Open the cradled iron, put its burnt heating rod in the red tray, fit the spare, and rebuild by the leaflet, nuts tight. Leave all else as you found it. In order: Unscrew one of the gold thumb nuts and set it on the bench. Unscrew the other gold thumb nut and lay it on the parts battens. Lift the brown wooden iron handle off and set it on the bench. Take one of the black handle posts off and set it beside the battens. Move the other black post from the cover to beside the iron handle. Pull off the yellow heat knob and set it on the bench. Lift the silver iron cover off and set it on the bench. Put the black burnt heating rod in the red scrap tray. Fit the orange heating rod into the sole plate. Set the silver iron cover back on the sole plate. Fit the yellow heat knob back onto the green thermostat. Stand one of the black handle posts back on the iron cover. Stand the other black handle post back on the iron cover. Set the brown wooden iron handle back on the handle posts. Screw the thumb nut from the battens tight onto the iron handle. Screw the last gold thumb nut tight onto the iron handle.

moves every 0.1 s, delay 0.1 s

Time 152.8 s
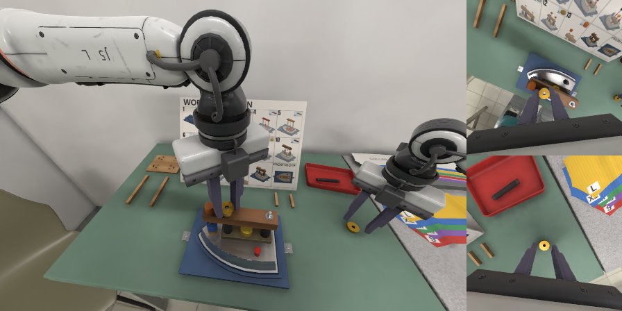C539 R583602303500600500569500428039e630536244 L496571295500600500596500528027e421506299

L501501500500554501500e503514507
L501501500500553500500
L501501500500553500500e503512505
L501501500500554500500
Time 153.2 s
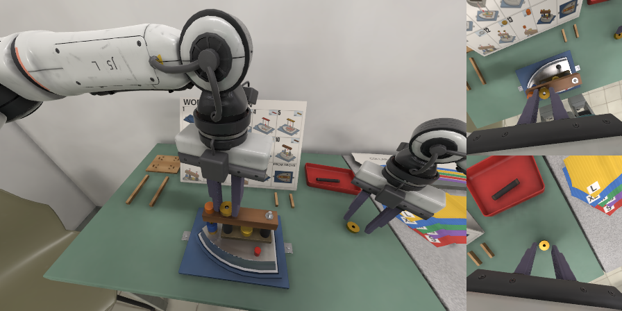C539 R583601303500600500569500428039e630536244 L496571295500600500587500451027e421512302

L501501500500554500500
L500501500500553501500e503510504
L500501500500553501500
L500501500500547500510
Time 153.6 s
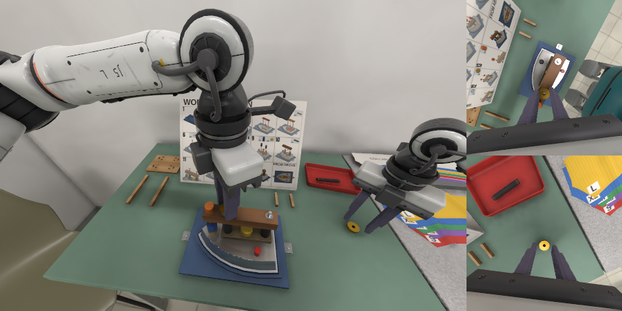C539 R583601303500600500569500428039e630536244 L496571295500600500525500403027e422517304

L500501500500527500509
hold
L500501500500501501500
hold
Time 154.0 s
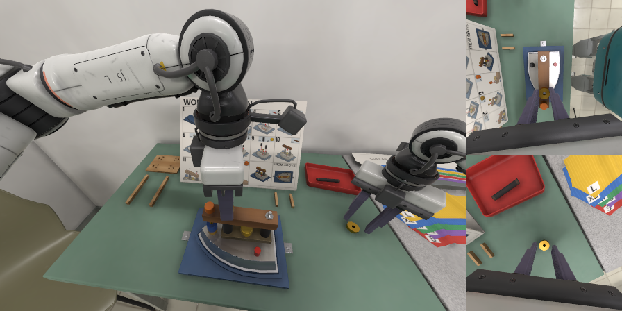C539 R583601303500600500569500428039e630536244 L496571294500600500501500400036e423519304

L500501500500500500500
L500500500
hold
hold
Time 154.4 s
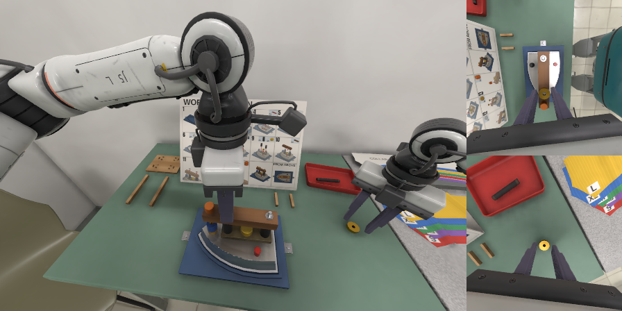C539 R583601303500600500569500428039e630536244 L496571294500600500501500400036e423519304

L500496500
L500492500500496500500
L500494500500477500500
L500498500500456500500e498485495
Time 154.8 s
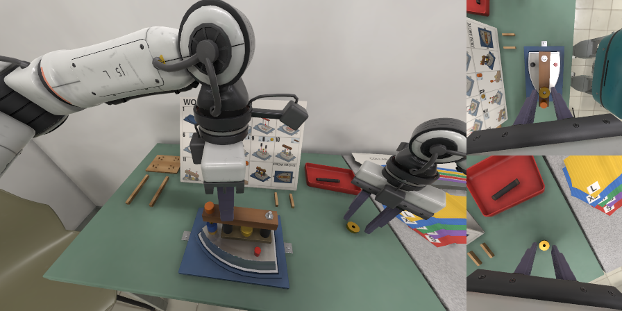C539 R583601303500600500569500428039e630536244 L496569295500600500515500401036e423517304

L500500500500446500500
L500499500500444500500
L500500500500444500500
L500500501500444500500e497486494
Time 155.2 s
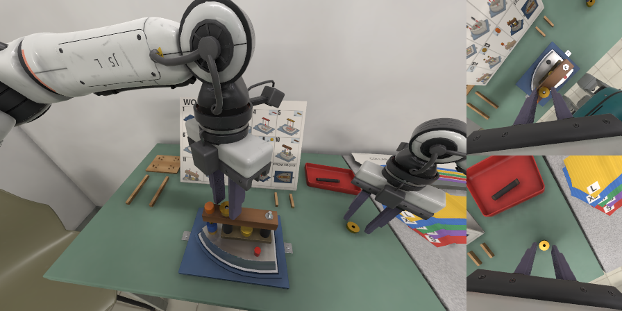C539 R583602303500600500569500428039e630536244 L496569295500600500583500444036e422511302

L500500500500444500500
L500500500500444500500
L500500500500445500500e498485493
L500500500500445500500
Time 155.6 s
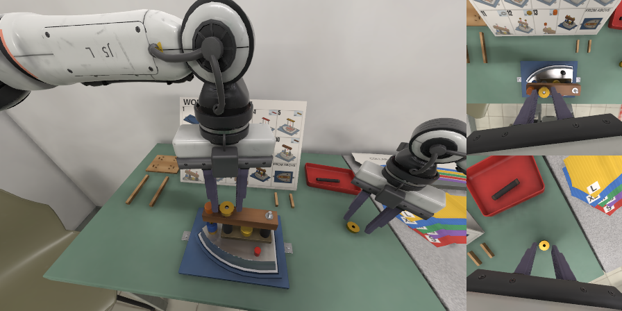C539 R583602303500600500569500428039e630536244 L496569295500600500597500524036e421505299

L500500500500444500500
L500500500500444500500e499484491
L500500500501444500500
L500499499501444500500
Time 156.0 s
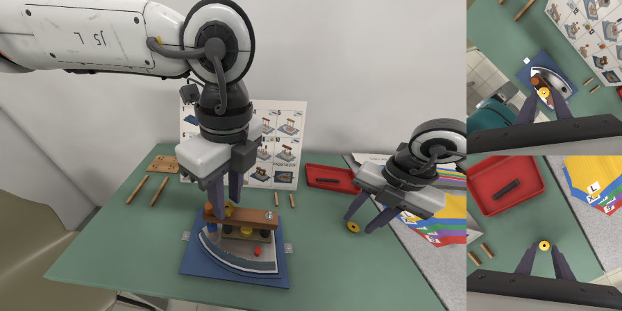C539 R583602303500600500569500428039e630536244 L496569295499600500547500588036e421498295

L500500499500444500500e500483489
L500500500500444500500
L500500500500445500500
L500500500501445500500e502482486
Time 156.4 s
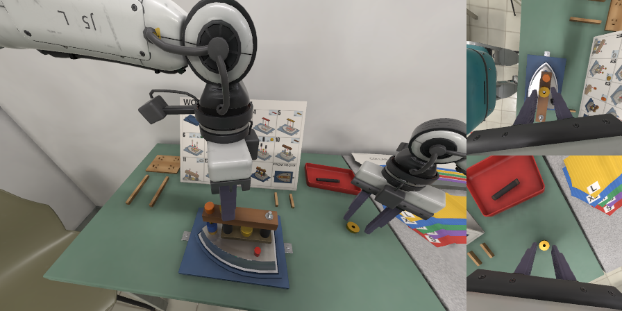C539 R583602303500600500569500428039e630536244 L496569294500600500466500594036e422491291

L500500501501444500500
L500499500500444500500
L500500500500444500500e506481484
L500500500500445500500
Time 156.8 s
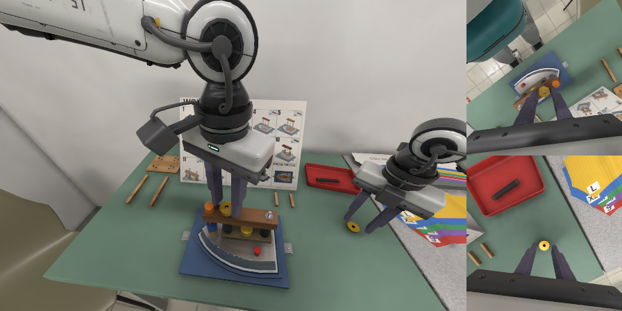C539 R583601303500600500569500428039e630536244 L496569295500600500407500537036e424483284

L500500500501445500500
L500500500501444500500
L500500500500444500500e512481478
L500500500500445500500e510486483
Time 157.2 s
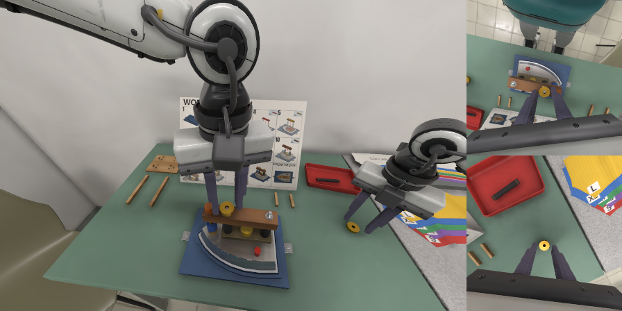C539 R583602303500600500569500428039e630536244 L496569295500600500410500456036e428475276

L500499500500445500500e504494493
L500500500500444500500e504496494
L500500500500444500500
L500500499500448500500
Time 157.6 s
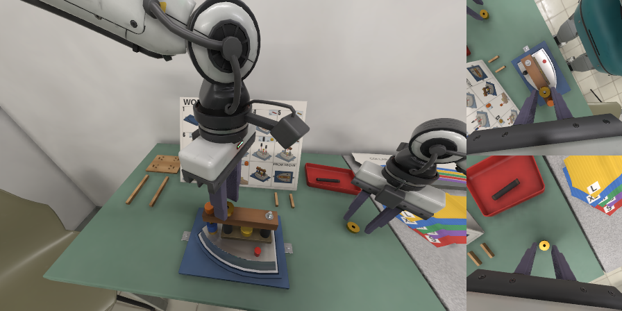C539 R583601303500600500569500428039e630536244 L496569295500600500472500404036e431472271

L501504500500468500500
L500508500500488500500
L500506500
L500502500
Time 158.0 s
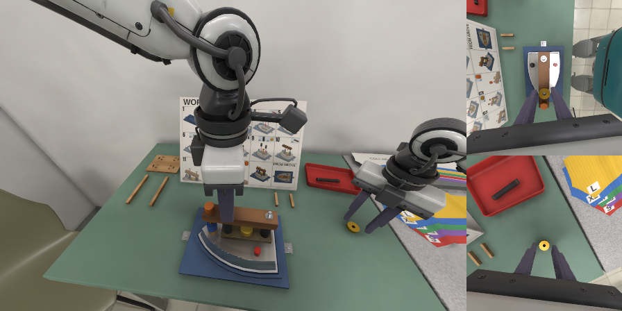C539 R583601303500600500569500428039e630536244 L496571294500600500502500400036e434470268

hold
L500500500500501500464
hold
hold
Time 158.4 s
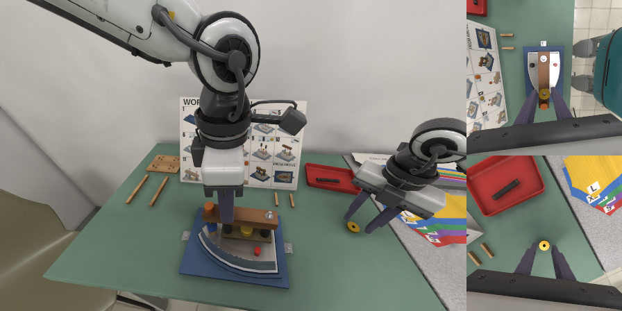C539 R583601303500600500569500428039e630536244 L496571294500600500501500400036e434470268

hold
hold
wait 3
L500500500500523500500
L500500500500546500500
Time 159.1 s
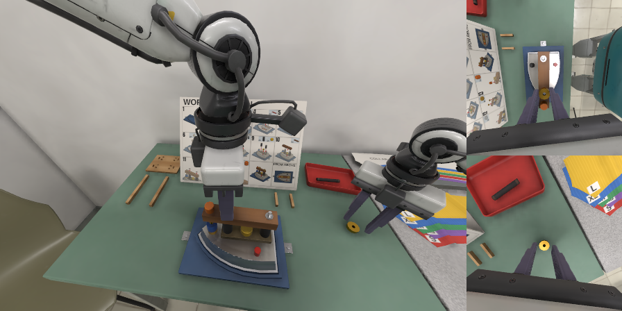C539 R583601303500600500569500428039e630536244 L496571294500600500497500400027e433471270

L500500501500555500500
L500500501500556500500
L500500501500556500500
L500500501500556500500
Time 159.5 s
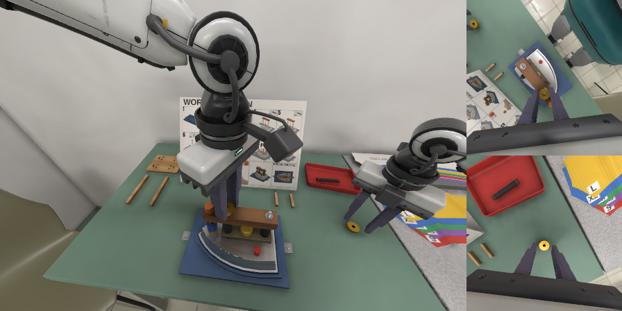C539 R583601303500600500569500428039e630536244 L496571294500600500425500434027e427478279

L500500501500555500500
L501500501500555500500
L501500501500556500500e494517515
L501500501500556500500
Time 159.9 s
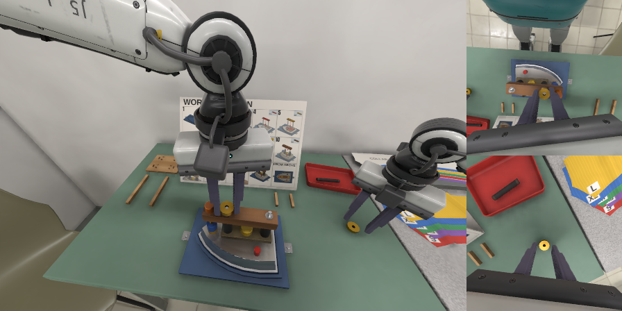C539 R583601303500600500569500428039e630536244 L496571294500600500401500511027e423486287

L501500500500556500500
L501500500500556500500
L501500500500556500500e499516511
L501500500500556500500
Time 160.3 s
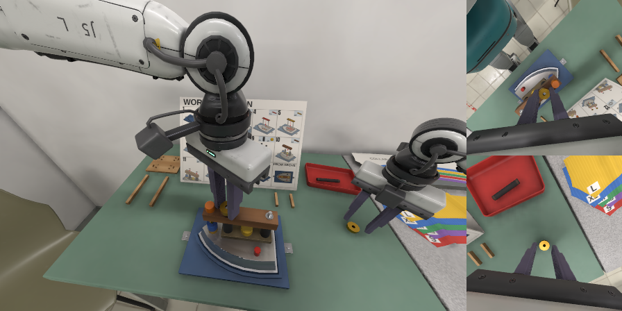C539 R583601303500600500569500428039e630536244 L496571295500600500442500581027e421494292

L501500500499556500500
L502500499500556500500e501515510
L502500499500556500500
L502500499499556500500
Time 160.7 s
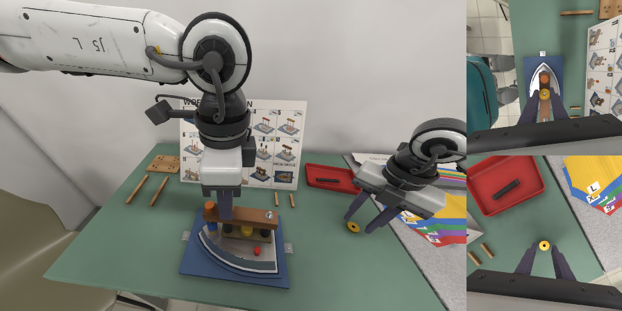C539 R583602303500600500569500428039e630536244 L496571295500600500522500598027e421502297

L502500499499556500500e501514507
L501500499500556500500
L501500498499556500500
L501500498499556500500
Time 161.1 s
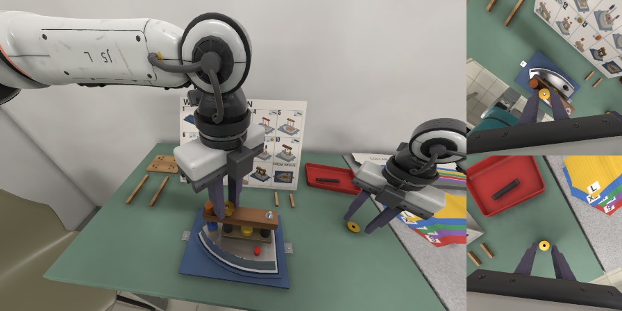C539 R583601303500600500569500428039e630536244 L496571295500600500587500549027e421508300

L501500498500556500500e503513506
L501500498500557501500
L501500498500556501500e504511505
L500500498499556501500
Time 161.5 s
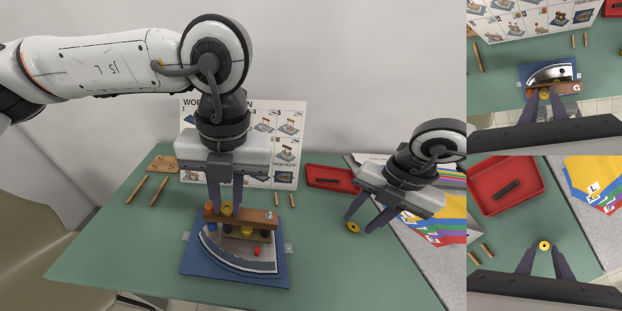C539 R583602303500600500569500428039e630536244 L496571295500600501595500468027e422514302

L500500498499556501500
L500500498500556501500e504511504
L500500499500556501500
L500500499500553501510
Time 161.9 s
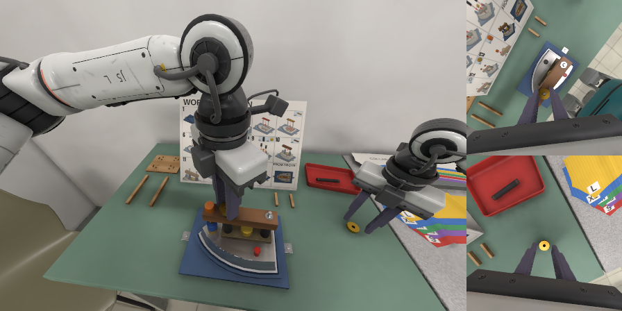C539 R583602303500600500569500428039e630536244 L496571295500600500540500408027e423520304

L500500499500533501509
L500500499500512500500
hold
hold
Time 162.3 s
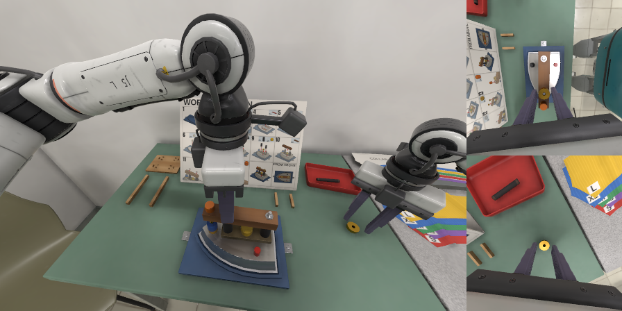C539 R583602303500600500569500428039e630536244 L496571295501600500501500400036e423522305

hold
hold
L500495500
L500491500500496501500e500490498
L500493500500477500500
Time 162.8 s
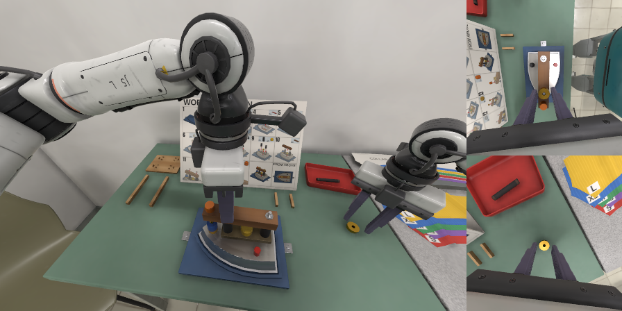C539 R583602303500600500569500428039e630536244 L496570295500600500502500400036e424520305

L500498500500456500500
L499500500500446500500
L500500500500444500500e497486495
L500500500500444500500
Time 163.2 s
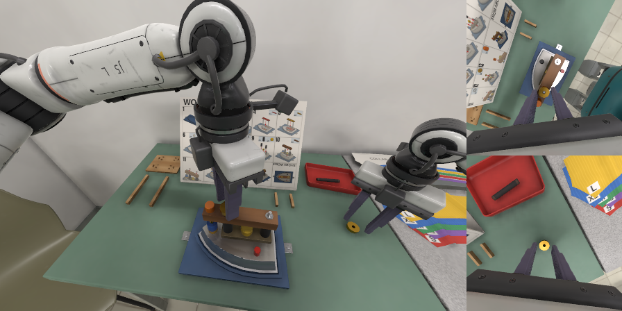C539 R583601303500600500569500428039e630536244 L496569295500600500562500421036e423515303

L500500500500444500500
L500500500500444500500e497487495
L500499500500444500500
L500499500500445499500e497484493
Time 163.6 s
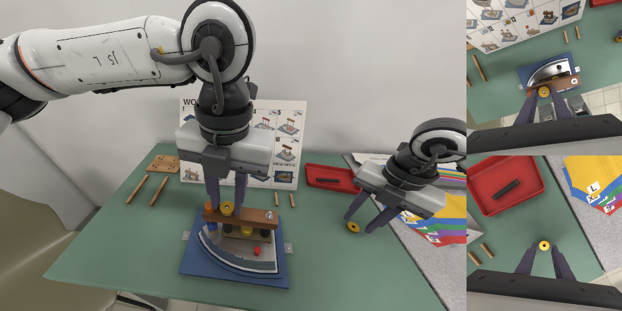C539 R583601303500600500569500428039e630536244 L496569295499600500600501493036e422509301

L500500500500445499500
L500500500500444500500
L500500500500444500500e500485492
L500500500500444500500
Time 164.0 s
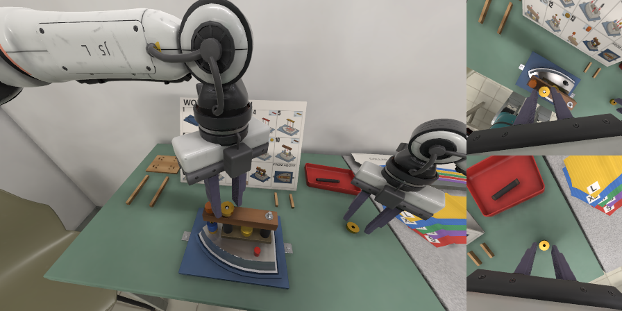C539 R583602303500600500569500428039e630536244 L496569295500600500572500569036e421503298

L500500499500444500500
L500500500500444500500e500483490
L500500500500445500500
L500500500500445500500
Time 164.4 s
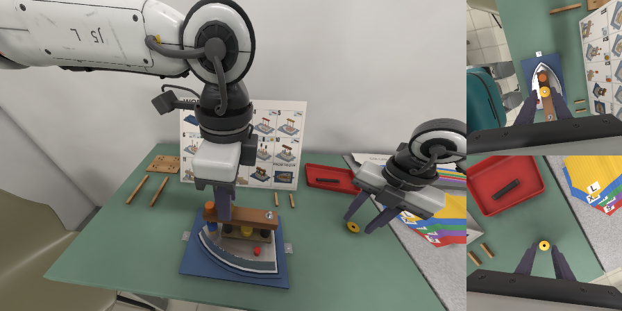C539 R583602303500600500569500428039e630536244 L496569295500600500496500600036e421496293

L500500500501444500500e502482487
L500500500501444500500
L500499499500444500500
L500500500500444500500e505481486
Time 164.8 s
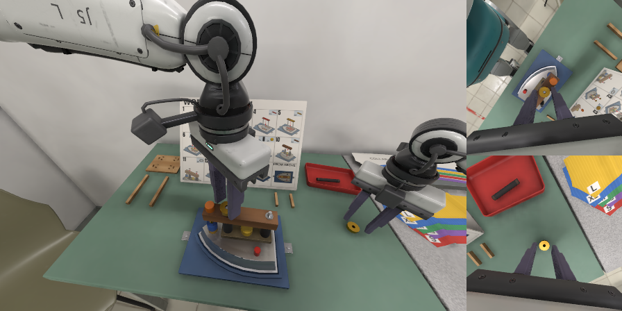C539 R583601303500600500569500428039e630536244 L496569294500600500423500564036e422488288

L500500501500445500500
L500500500500445500500
L500500500500444500500e508481481
L500500500501444500500
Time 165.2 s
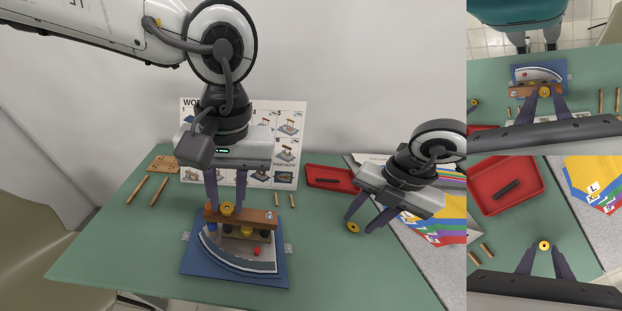C539 R583602303500600500569500428039e630536244 L496569295500600500401500486036e425480281

L501499500501444500500
L500499500500445500500
L500500500500445500500
L500500500500444500500
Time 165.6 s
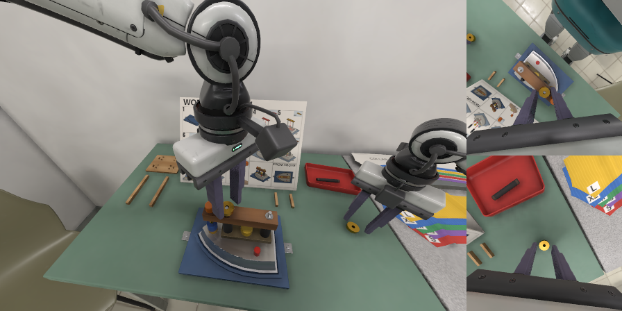C539 R583602303500600500569500428039e630536244 L496569295500600500444500417036e430473272

L500501499500448500500
L500505500500468500500
L500508500500489500500
L500506500
